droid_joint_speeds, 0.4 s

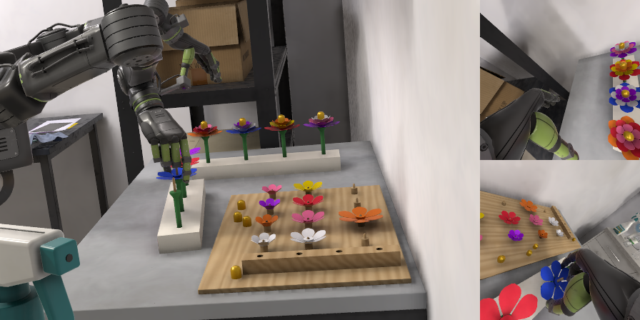R joints 130 60 -137 136 84 -105 163, 315 -352 118, 0 -1 -100, -8 -100 1, 43, tips 15 7 124, 15 87 125, 7 43 71, -10 40 63, -22 40 57. L joints 98 12 -81 64 -117 80 -128, 646 36 236, 0 0 -100, -100 0 0, 96, tips 15 12 123, 21 -106 124, 4 -106 125, -13 -107 122, -28 -104 102. Torso joints 379. Base. Camera -398 -1589 482, 56 79 -24, 80 -59 -10

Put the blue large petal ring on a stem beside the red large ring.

[0.02, 0.00, 0.01, -0.01, 0.02, -0.01, -0.02, 0.51, 0.003, -0.015, 0.000, 0.000, 0.016, 0.000, 0.000, 0.000, 0.000, 0.000, 0.000, 0.000, 0.000, 0.000, 0.000, 0.00, 0.00, 0.00, 0.00, 0.00, 0.00, 0.00, 0.00, 0.000, 0.000, 0.000, 0.000, 0.000, 0.000, 0.000, 0.000, 0.000, 0.000, 0.000, 0.000, 0.000, 0.000, 0.000, 0.000, 0.000, 0.000, 0.000]
